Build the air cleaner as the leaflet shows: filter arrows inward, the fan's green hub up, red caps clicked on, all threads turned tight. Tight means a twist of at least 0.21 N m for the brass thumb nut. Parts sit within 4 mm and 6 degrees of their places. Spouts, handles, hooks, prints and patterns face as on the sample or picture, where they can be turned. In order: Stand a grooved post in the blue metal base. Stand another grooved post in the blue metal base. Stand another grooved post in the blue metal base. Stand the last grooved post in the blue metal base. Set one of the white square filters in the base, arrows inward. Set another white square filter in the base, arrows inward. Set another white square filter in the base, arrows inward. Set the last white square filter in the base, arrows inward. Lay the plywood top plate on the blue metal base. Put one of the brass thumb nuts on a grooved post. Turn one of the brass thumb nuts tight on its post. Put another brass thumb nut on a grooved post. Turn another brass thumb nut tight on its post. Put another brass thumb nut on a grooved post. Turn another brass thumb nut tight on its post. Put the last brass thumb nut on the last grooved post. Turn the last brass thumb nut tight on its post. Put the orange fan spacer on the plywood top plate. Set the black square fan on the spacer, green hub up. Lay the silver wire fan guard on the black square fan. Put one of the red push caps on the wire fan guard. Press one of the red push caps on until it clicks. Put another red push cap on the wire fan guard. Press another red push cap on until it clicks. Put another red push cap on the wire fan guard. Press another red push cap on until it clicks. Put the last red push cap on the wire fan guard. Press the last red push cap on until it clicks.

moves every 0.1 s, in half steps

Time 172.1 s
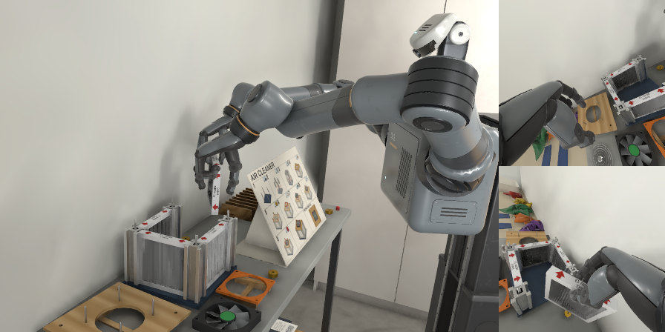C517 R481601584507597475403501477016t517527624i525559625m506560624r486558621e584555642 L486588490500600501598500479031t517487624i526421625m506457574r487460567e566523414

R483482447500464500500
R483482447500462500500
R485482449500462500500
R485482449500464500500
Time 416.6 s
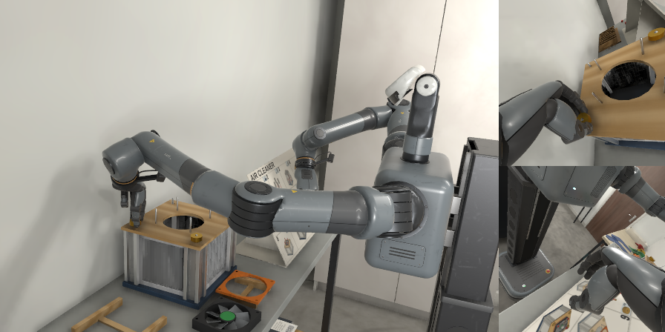C517 R557643594501600500498500400044t517516623i526577624m506577624r487540566e634569645 L435628531501600500508500400019t520472623i525437624m506437624r486457557e506587458

Lt497492498i500504499m500504499
L496498500500502500500t500501500i500499500m500499500
L496498500500500500500i500499500m500499500
L496496502500494500500t499501500i500498500m500498500
L498496501500462500500t499501500i500498500m500498500
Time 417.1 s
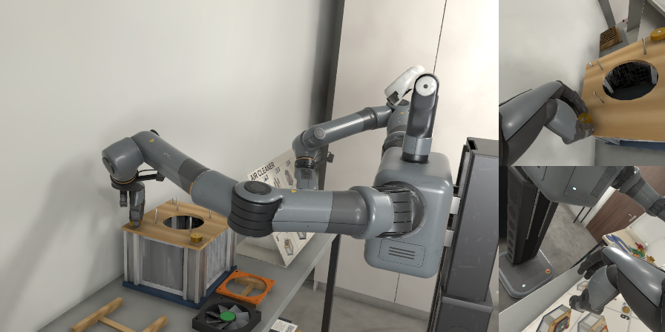C517 R557643594501600500497500400044t517516623i526577624m506577624r487540566e634569645 L434628532501600500510500401024t521475624i525435625m506435625r486457557e506587457

L500496500500426500500t498504500i501494500m500494500r500501501
L502498499500412500500t497507500i501492500m500491500r500501505
L503498501500412500500t497507500i501493500e520470464
L502500504500412500500t498503500r500501505
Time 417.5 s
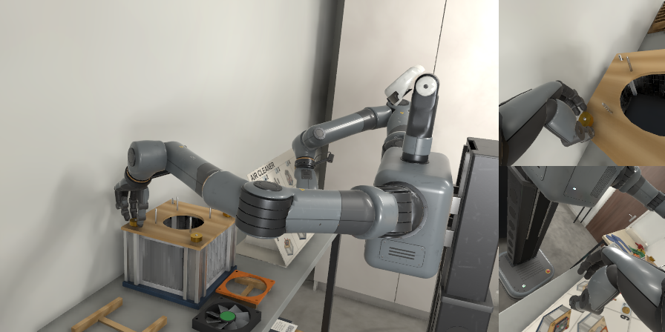C517 R557643594501600500497500400044t517516623i526577624m506577624r487540566e634570645 L434627531501600499558499419035t519480624i526428625m506428625r487458559e510582447

L501502506502410499500r500501505
L500504504502406499500t499499500
L499504503500402500500r500501504
L498502501500402500500e480496556
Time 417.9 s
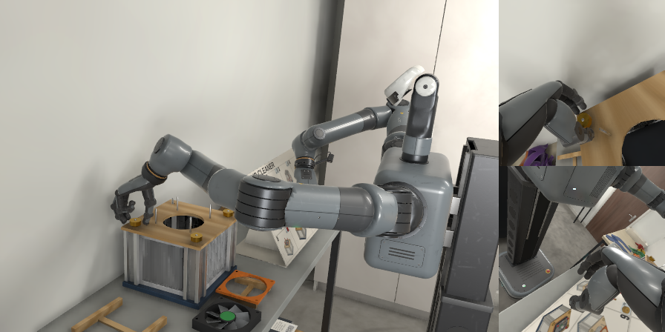C517 R557643594501600500497500400044t517516623i526577624m506577624r487540566e634570645 L434628532501600500599499484039t517481624i526426625m506425625r487459565e509580451

L498504501500404500500
L501502502498430501500
L502502499498470501500
hold
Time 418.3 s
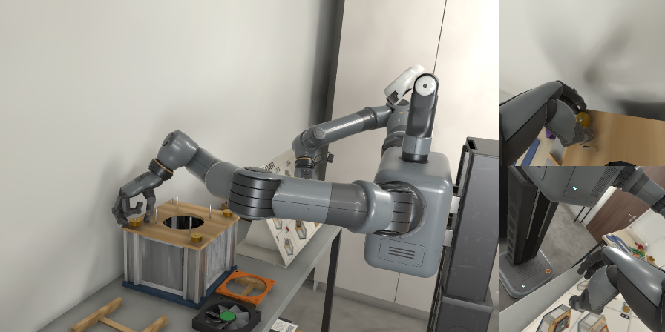C517 R557643595501600500497500400044t517516623i526577624m506577624r487540566e634569645 L434628532500600500595500532039t517481624i526426625m506425625r487460567e506580461

hold
hold
hold
Lt500496500i500505500m500505500
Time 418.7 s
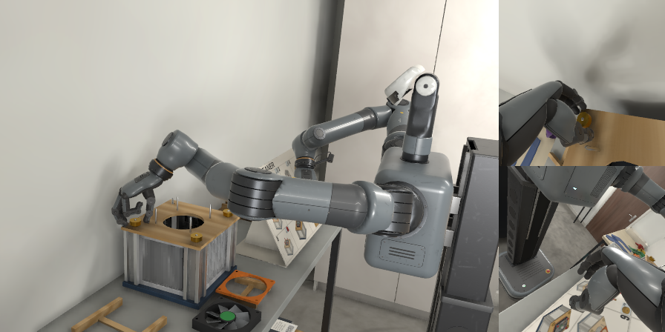C517 R557643594501600500498500400044t517516623i526577624m506577624r487540566e634569645 L434628531500600500595500532039t517481624i526426625m506425625r487460567e506580461

L499500503t500494500m500506500
L500500500500502500500i499506500
Lt500495500i499506500m500506500
L500500500500502500500t500496500i499506500m500506500
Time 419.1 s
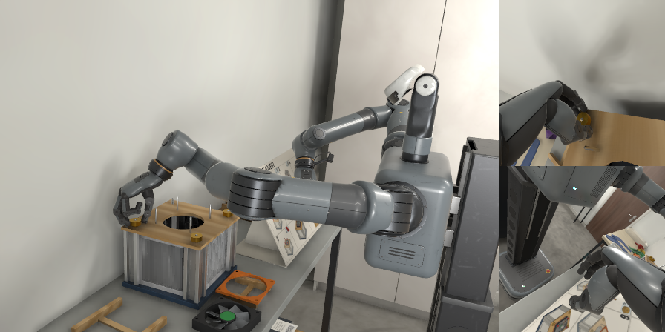C517 R557643594501600500497500400044t517516623i526577624m506577624r487540566e634569645 L434628532500600500595500531028t517476624i526431625m506431625r487460567e506580461

L500500500t500496500i499506500m500506500
L500500500500502500500t500500499i499506500m500501500
Lt500499499i500502499m500502499
L502500499500502500500t501486497i500506498m500508497r500500499
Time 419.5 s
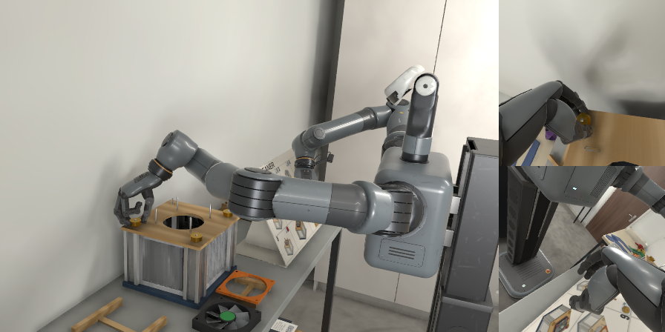C517 R557643594501600500497500400044t517516623i526577624m506577624r487540566e634569645 L434628532500600500595500530023t517475623i525437625m506434625r487460567e506580461

L502500499500504500500t502474492i499511495m500513494r500500497
L503498501500516500500i499512496
L502498499500530500500i499512496m500513495r500500497
L502498499500540500500t502476492i499513496r500500497e510494469
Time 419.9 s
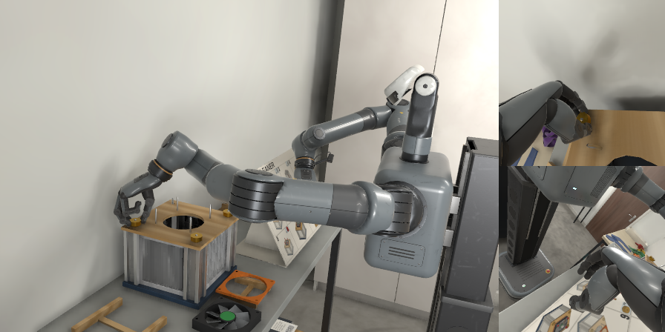C517 R557643594501600500497500400044t517516623i526577624m506577624r487540566e634569645 L434629532500600500598500518019t519472623i525437625m506436625r487460564e507580458

L500498500500542500500t501473490i499515495m500514494r500500497
L500498500500528500500t499469488i499517494m500515493r500500497
Lt497468487i499518493m500515493r500500497
L501498502
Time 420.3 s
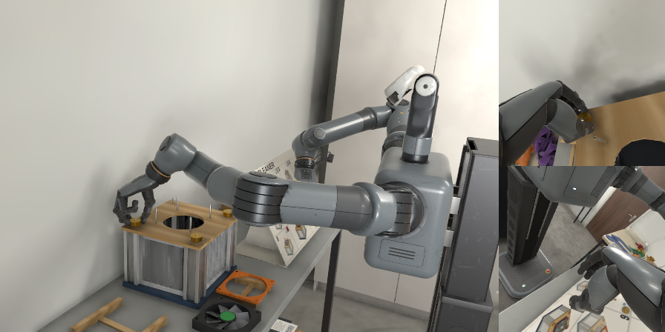C517 R557643594501600500498500400044t517516623i526577624m506577624r487540566e634569645 L434629531500600500600500499018t522472623i525436625m506438624r487459560e508580454

Lt496468487r500499497
L501498502500506500500
L501498502500526500500
L501498502500544500500t494468487r500499499
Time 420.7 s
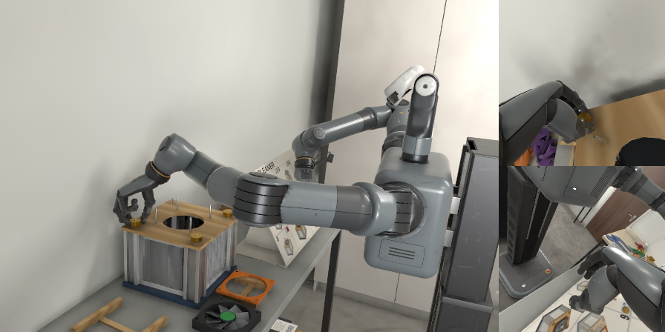C517 R557643594501600500498500400044t517516623i526577624m506577624r487540566e634569645 L434629532500600500600500496018t522472623i525437625m506437624r487459557e509580453

L502498499501532502500
hold
L501498497500504500500t493469487i499515495
L499498494t493470487i499513496m500518492r500499500
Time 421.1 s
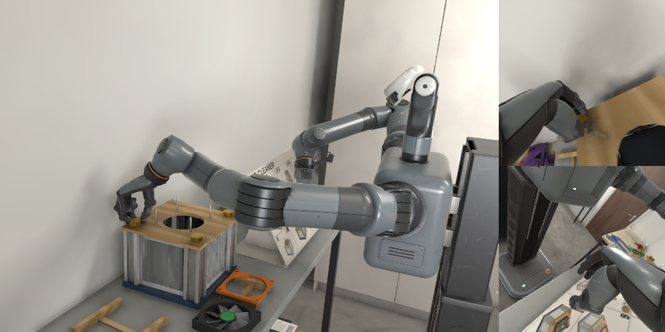C517 R557643594501600500497500400044t517516623i526577624m506577624r487540566e634569645 L434629533500600500598500478015t520470623i525442623m506435625r487458557e509580451

Li499508497m500519491
R499498494 Lt498477492i500506498m500515494
L497500490t499492498i500502499m500505498r500501500
L499500494t500501500i500500499m500499500r500501500
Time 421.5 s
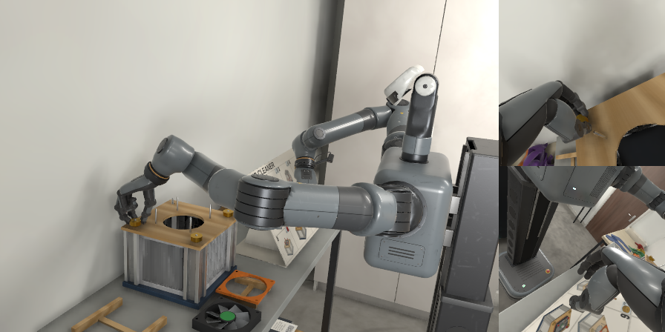C517 R557643594501600500497500400044t517516623i526577624m506577624r487540566e634569645 L435628533500600500597500477015t518470623i524443623m506434625r486457557e509580450

Lt500501500i500499500m500499500
L497500495t499502500i500499500m500499500
L499498498t499502500i500498500m500499500
R500500500 L501494502t498505499i501493500m500495499r500500501
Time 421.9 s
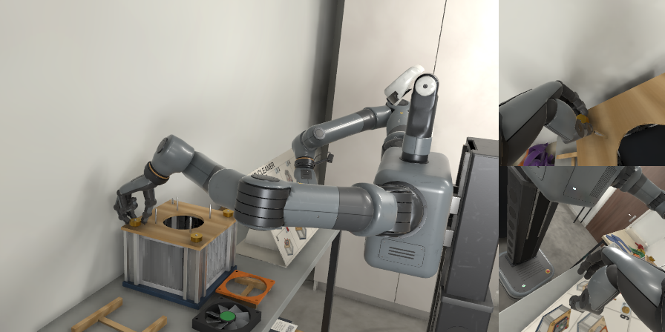C517 R557643594501600500498500400044t517516623i526577624m506577624r487540566e633569645 L435628533500600500597500477020t519473624i525440623m506432626r487458557e509580451

R503500501 L499488503500500500500t498508500i501487501m500493499r500501505
L501482502t498507500i501488501m500495499
L501480502t499503500i501493501m500499500r500501505
L500480500r500501505
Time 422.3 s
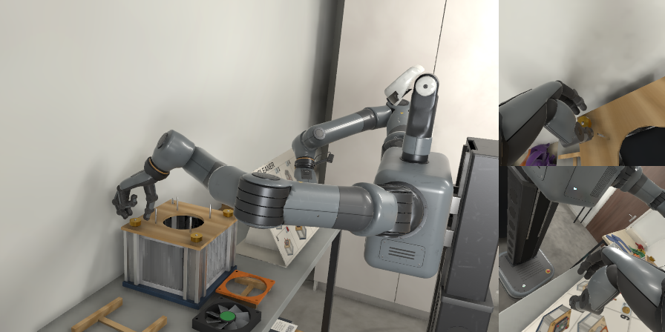C517 R557643594501600500498500400044t517516623i526577624m506577624r487540566e634569645 L435625533500600500597500477036t517480623i526429624m506426624r487459561e509579451

L500488500t500499500r500501505
hold
hold
hold
hold
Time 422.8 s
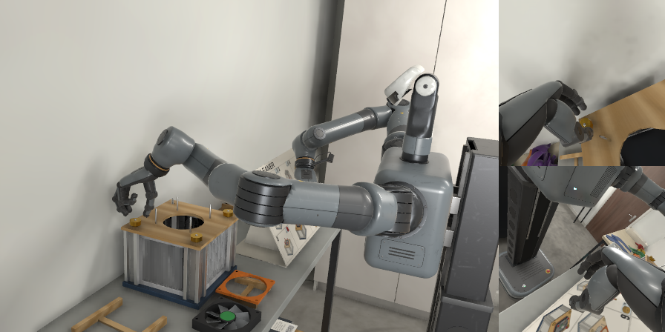C517 R557643594501600500497500400044t517516623i526577624m506577624r487540566e634569645 L434623534500600500597500477035t517479623i526428624m506427625r487460566e509579451

L501498497
hold
hold
hold
Lt500504500i500495500m500496500
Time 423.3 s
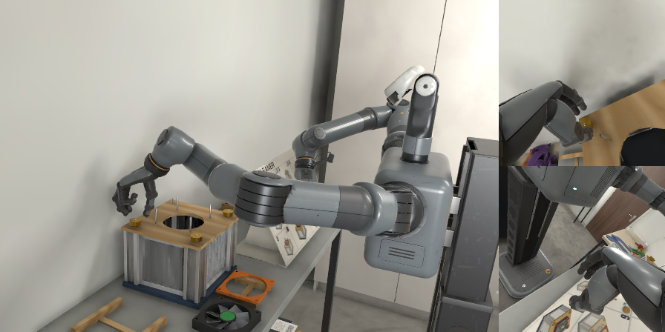C517 R557643594501600500497500400044t517516623i526577624m506577624r487540566e634569645 L435623533500600500597500477035t517479623i526428624m506427625r487460566e509579451

L501500497
Lt500504500m500496500
R499498498
hold
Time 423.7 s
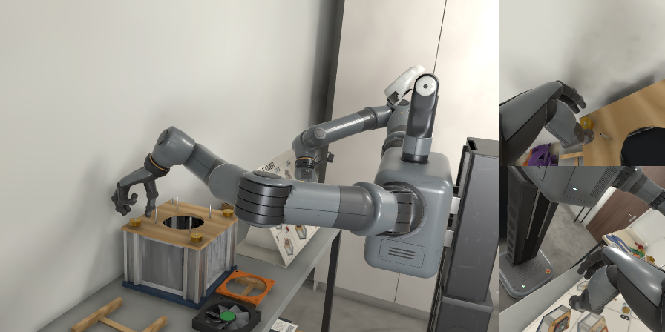C517 R557643594501600500498500400044t517516623i526577624m506577624r487540566e634569645 L435623533500600500597500477044t517483623i526423624m506423625r487460566e509579451

hold
R501500502 L499500503
hold
hold
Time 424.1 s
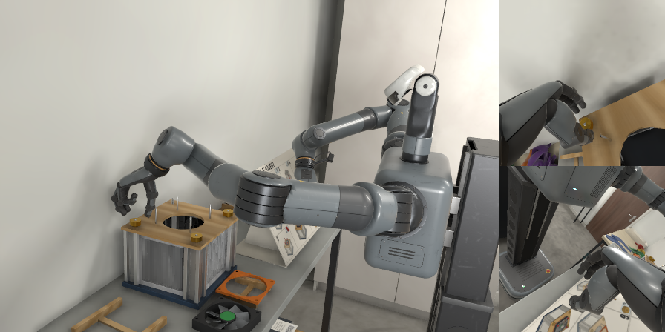C517 R557643594501600500497500400044t517516623i526577624m506577624r487540566e634569644 L435623533500600500597500477044t517483623i526423624m506423625r487460566e509579451

R508502516 L502480499e503486501
R515502537500502500500 L501460493
R526502559500504500500 L506454466
R533500575500504500500 L511460435
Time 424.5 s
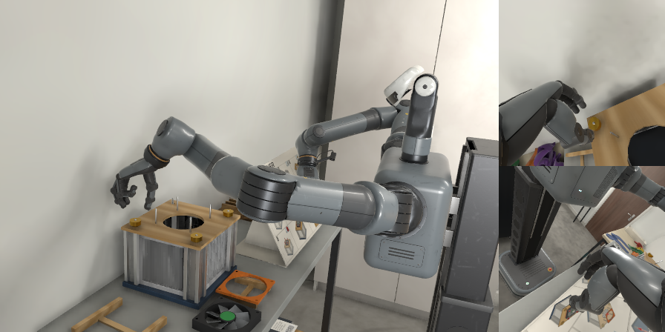C517 R560643602501600500496500400044t517516623i526577624m506577624r487540566e640570643 L435617531500600500597500477044t517483623i526423624m506423625r487460567e511576449

R539500583500504500500 L512464413
R539502588500506500500 L513468405
R539504592502506499500 L513470410501500497500
R540504594502506499500 L511472422
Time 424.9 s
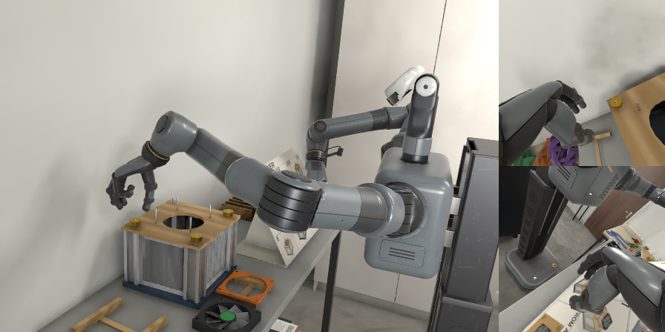C517 R570643623500600500491500400044t517516623i526577624m506577624r487540566e649569638 L438609509500600501597500477044t517483623i526423624m506423625r487460567e519573435

R540502594501506497500 L507478441
R540502594501504497500 L505486460e521488479
R540502594502504499500e509504496 L501494479
R539502592500506500500e508508498
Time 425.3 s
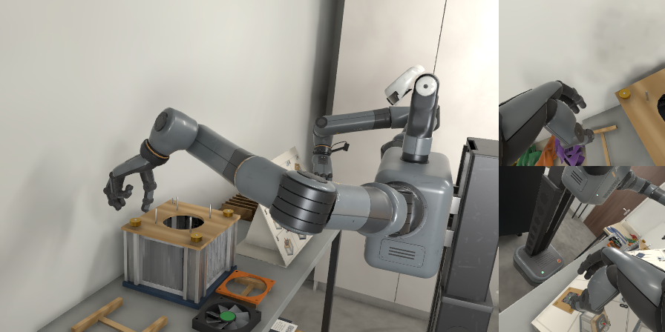C517 R578644644500600499487500401044t517516623i526577624m506577624r487540566e653569636 L439606502500600501597500477044t517483623i526423624m506423625r487460567e525571429

R539500592500506500500
R540500594502506499500
R539502592
R538508588502504499500
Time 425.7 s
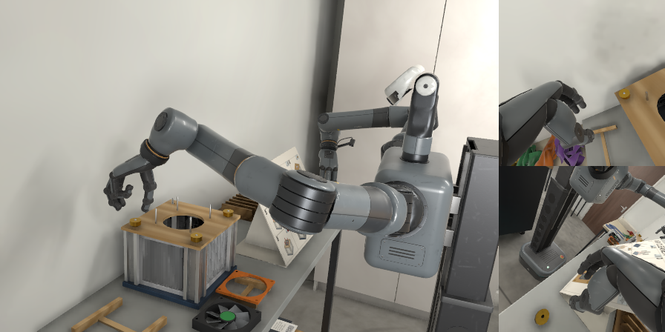C517 R587644664500600499484499401044t517516623i526577624m506577624r487540566e652570637 L439606502501600500597500477044t517483623i526423624m506423625r487460567e524571430

R531532574502504499500
R524560555502504499500
R512576530
R502578508
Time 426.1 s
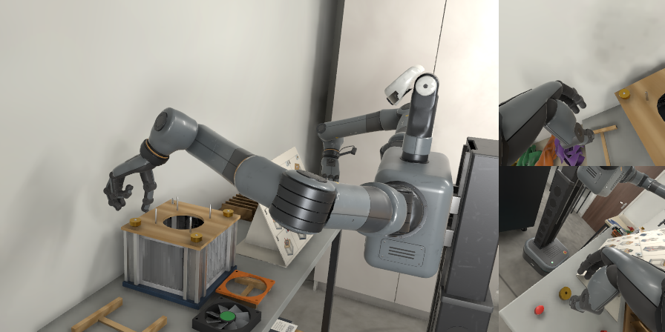C517 R591657674500600499481499402044t517516623i526577624m506577624r487540566e645571641 L439606502501600500597500477044t517483623i526423624m506423625r487460567e524571430

R499562498 L501500497
R502540499500500500500 L502500499
R502520499
hold
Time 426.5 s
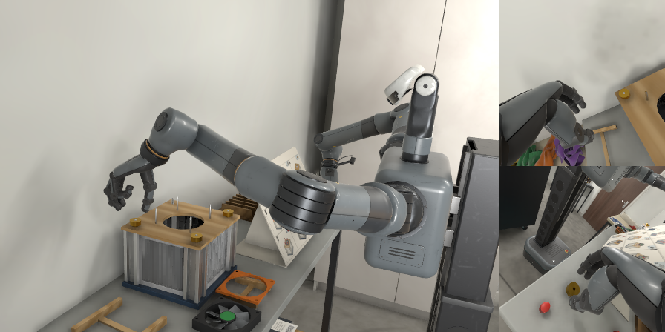C517 R591665674501600499481499402044t517516623i526577624m506577624r487540566e641573643 L439606502501600500597500477044t517483623i526423624m506423625r487460567e525571429

hold
hold
L499500498
hold
R497500499 L499500498
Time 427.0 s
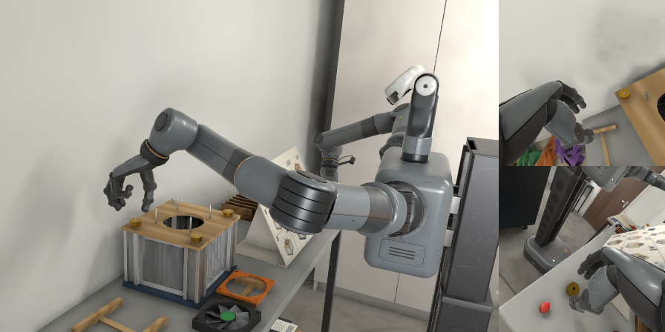C517 R591665674501600499481499402044t517516623i526577624m506577624r487540566e641573643 L439606502501600500597500477044t517483623i526423624m506423625r487460567e524571429

hold
hold
hold
R500514500
R500530500
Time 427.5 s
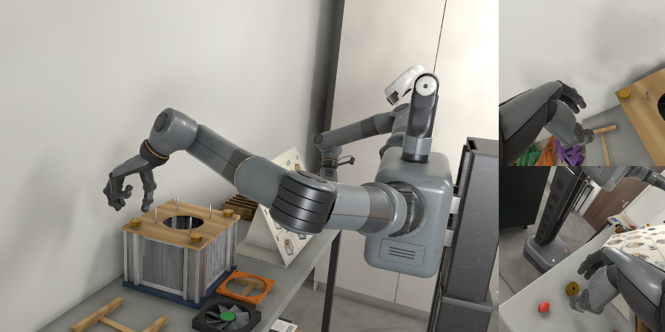C517 R591666674501600499481499402044t517516623i526577624m506577624r487540566e640573644 L439606501501600500597500477044t517483623i526423624m506423625r487460567e525571429

R500534500
R500530500
R500518500
hold
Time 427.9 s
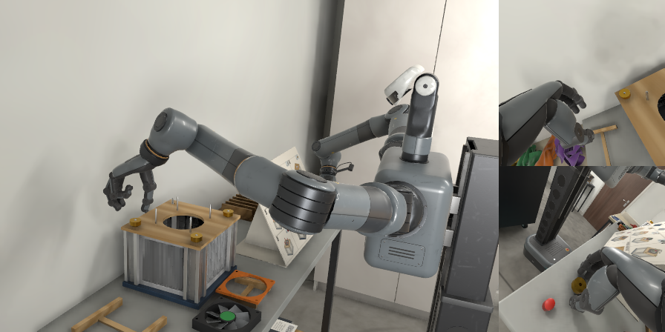C517 R591672674501600499481499402044t517516623i526577624m506577624r487540566e637574645 L439606502501600500597500477044t517483623i526423624m506423625r487460567e525571429

hold
Rt500503500i500498500m500497500
Rt500505500i500495500m500495500
hold
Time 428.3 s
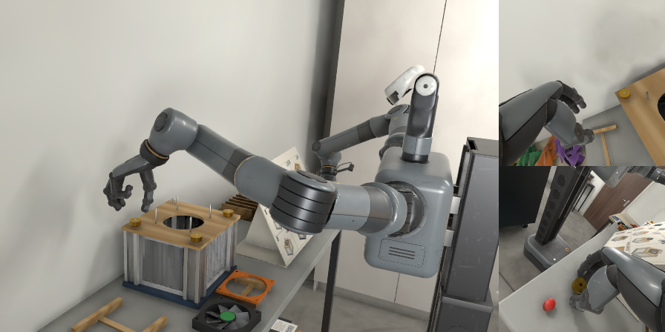C517 R591672674501600499481499402040t517518623i526575624m506575624r487540566e637574645 L439606501501600500597500477044t517483623i526423624m506423625r487460567e525571429

Rt500504500i500495500m500495500
Rt500503500i500496500m500495500
Rt500503500i500496500m500495500
Rt500503500i500496500m500495500
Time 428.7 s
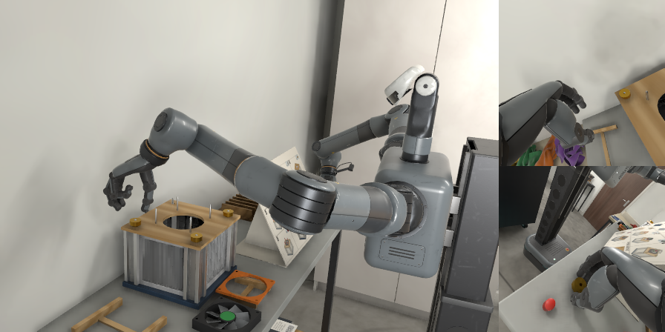C517 R591672674501600499481499402030t517522623i526570624m506569624r487540566e637574645 L439606501501600500597500477044t517483623i526423624m506423625r487460567e525571429

Rt500503500i500496500m500495500
Rt500503500i500496500m500495500
Rt500504500i500496500m500495500
Rt500499500i500501500m500495500
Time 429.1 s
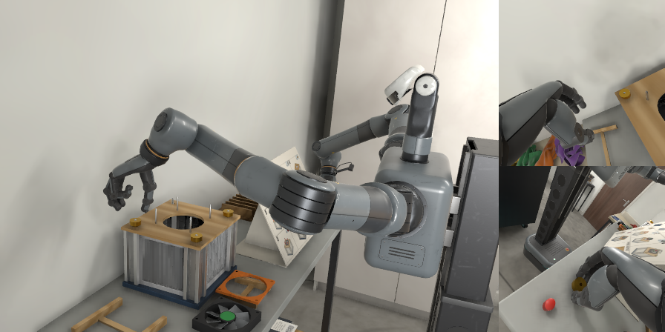C517 R591672674501600499481499402023t517525623i525566625m506563625r487540566e637574645 L439606502501600500597500477044t517483623i526423624m506423625r487460567e525571429

Ri500501500m500498500
Rt500508499i500496499m500498499r500500499
Rt501516496i499492498m500496497r500500497
Rt501513497i500494499m500497498
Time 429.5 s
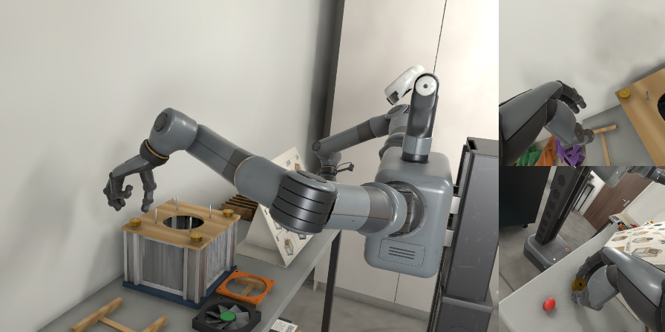C517 R591672674501600499481499402021t517526623i525565624m506562624r487540565e637574645 L439606502501600500597500477044t517483623i526423624m506423625r487460567e525571429

Rt501512497i500494499m500495498r500500497
Rt501512497i499493498m500494498r500500497
Rt501513497i499491498m500493498r500500497
Rt502514497r500500497
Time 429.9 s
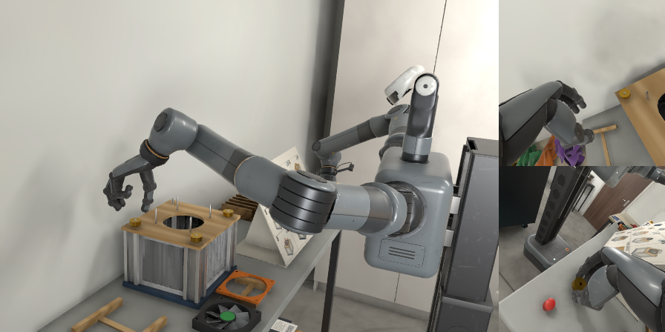C517 R591672674501600499481499402020t516527623i525565625m506562624r487540562e637574645 L439606501501600500597500477044t517483623i526423624m506423625r487460567e525571429

R500496500m500493497r500500497
R500480500t502515496m500493497
R500458500t502516496i499491497r500501498
R502432499500502500500r500501498
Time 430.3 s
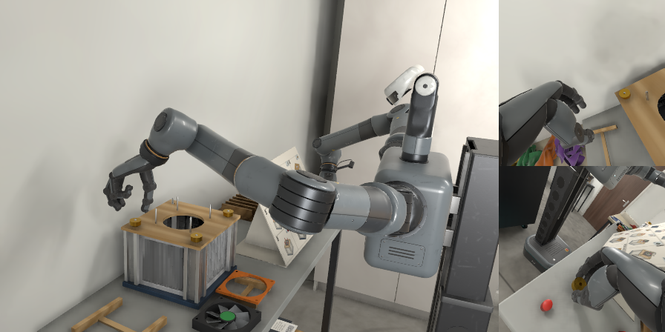C517 R591668674501600499481499402020t517526623i525565625m506561624r487540559e640573644 L439606502501600500597499477044t517483623i526423624m506423625r487460567e525571429

R502410499t502517495i499490497m500492497
R500398500500502500500t502519495r500501499
R500396500500502500500
R500396500500504500500r500502499e531494481
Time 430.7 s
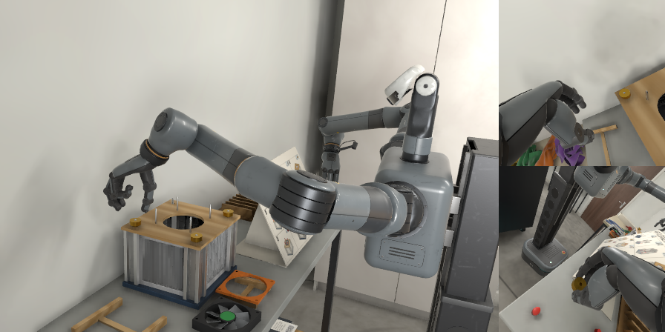C517 R591647674500600500480500402020t517527623i525565625m506561624r487542557e648570639 L439606501501600500597500477044t517483623i526423624m506423625r487460567e525571429

R500394500i499489497e524500486
R500394500499502498500e517500490
R499394498499504498500
R493396494
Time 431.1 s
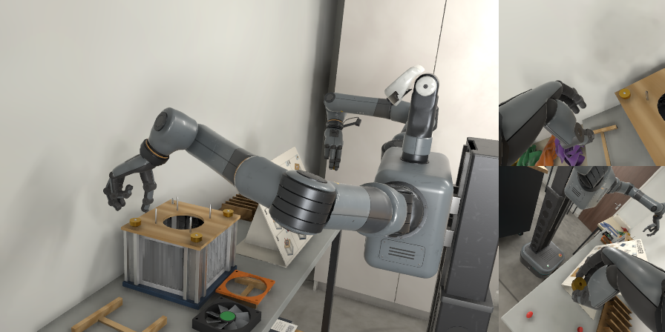C517 R591623674501600500477500403020t517527623i525565625m506561625r486543556e652569636 L439606502501600500597500477044t517483623i526423624m506423625r487460567e524571429

R484400490500504500500 L499500498
R464414475500506500500
R445432458497506499500
R428460446497506499500
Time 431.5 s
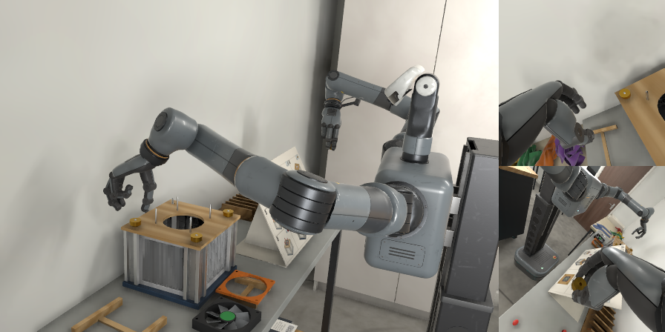C517 R584604669501600500473500404020t516527623i525565625m506561625r486543556e651569637 L439606501501600500597500477044t517483623i526423624m506423625r487460567e525571429

R416484440500506500500
R413496437500506500500
R415498437498506501500
R415500437499508503500
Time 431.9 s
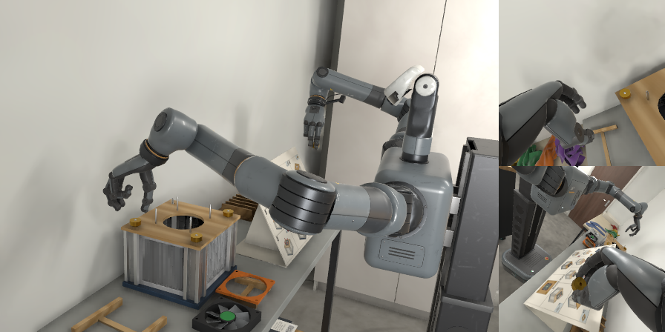C517 R565602655502600500469500405020t516527623i525565625m506561625r486543556e644568640 L439606501501600500597500477044t517483623i526423624m506423625r487460567e525571429

R415500437501508502500
R415500437501506502500
R415502437499506503500
R415502437498508501500t503519494
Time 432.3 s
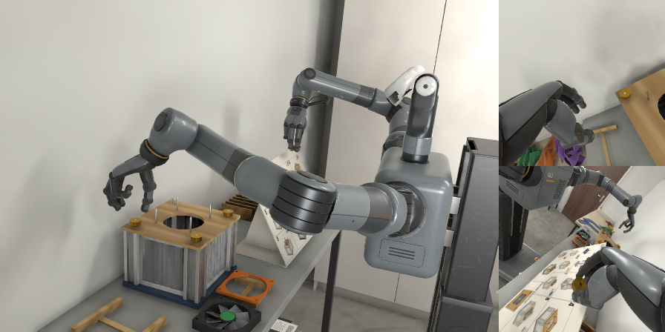C517 R547602641501600500464501407020t516527623i525565625m506561625r486543556e635567644 L439606501501600500597500477044t517483623i526423624m506423625r487460567e525571429

R415500438500508500500
R415498437501506502500e437492508
R415500437501506502500
R413500437499508503500
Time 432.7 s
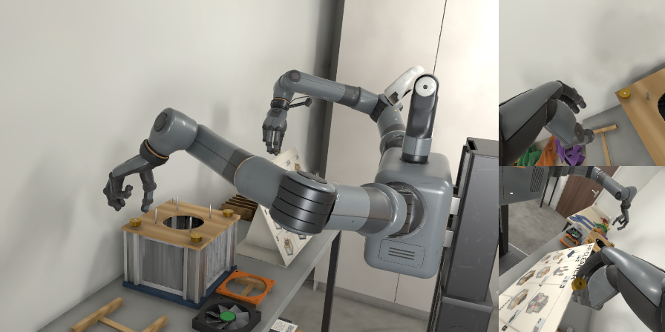C517 R528602627502600500459501409019t517527623i525565625m506561625r486543556e621566646 L439606501501600500597500477044t517483623i526423624m506423625r487460567e525572429

R414500439499508503500
R415500438501508502500
R414500439501510502500
R413504437501510502500e423492483
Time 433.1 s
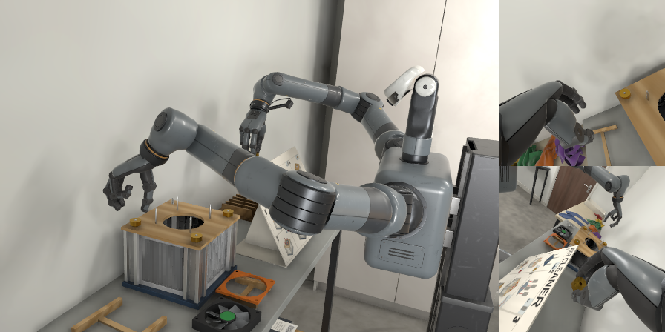C517 R510602614502600500454501411019t517527623i525565625m506561625r486543556e604566645 L439606501500600500597500477044t517483623i526423624m506423625r487460567e525571429

R413508437501508502500e423494479
R415512438501508502500e424498474
R416518440499510503500e424500470
R414524441499510503500
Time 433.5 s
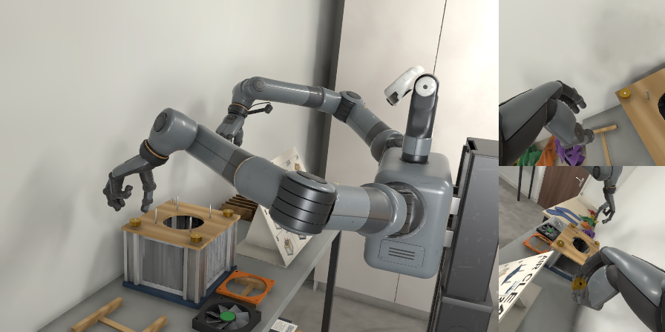C517 R491605600502600500448501415019t517527623i525565625m506561625r486543556e587565639 L439606501501600500597500477044t517483623i526423624m506423625r487460567e525571429

R416528440501508502500
R417532442501508502500
R417534442501510502500e427510448
R417536442501510502500e431514442
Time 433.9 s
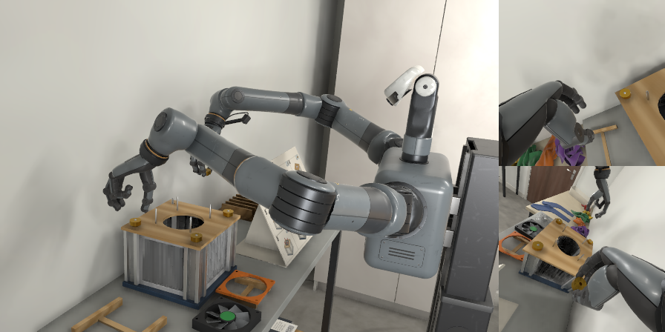C517 R473612586502600499443501418019t517527623i525565625m506561625r486543556e570567629 L439606501501600500597500477044t517483623i526423624m506423625r487460567e525571429

R420534443502508504500e430518436
R424534447501508502500e436522431
R432530455501508502500e445520431
R452528470
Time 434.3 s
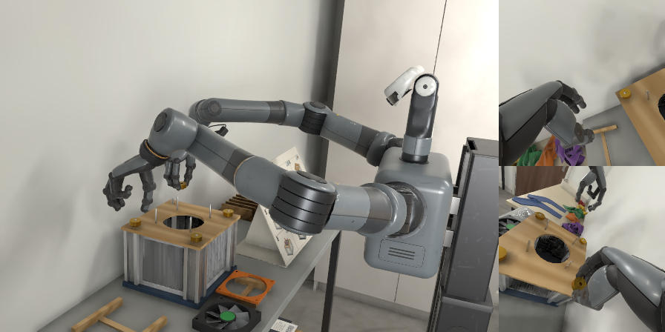C517 R457619574502600499438501422019t517527623i525565625m506561625r486543556e555572614 L439606501501600500597500477044t517483623i526423624m506423625r487460567e525571429

R473526484
R489516496501502502500
hold
hold
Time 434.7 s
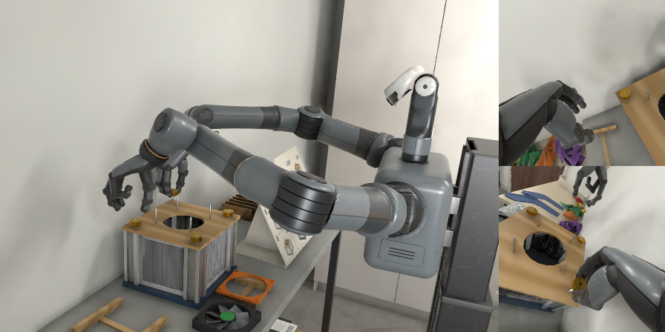C517 R453622572501600500437501422019t517527623i525565625m506561625r486543556e553574610 L439606501501600500597500477044t517483623i526423624m506423625r487460567e525571429

hold
R498508501501500502500
R497516504
R497516504
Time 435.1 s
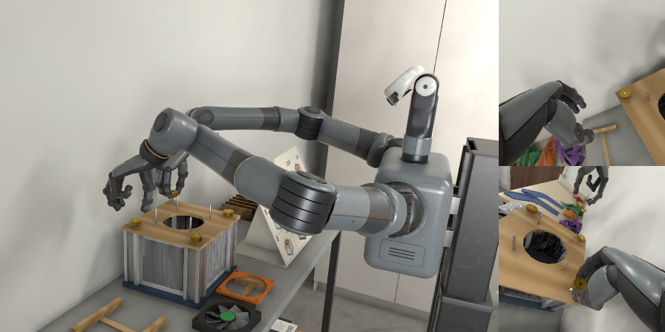C517 R453624572501600500437500423019t517527623i525565625m506561625r486543556e553575610 L439606501501600500597500477044t517483623i526423624m506423625r487460567e525571429

R498512501
R502508499
hold
hold
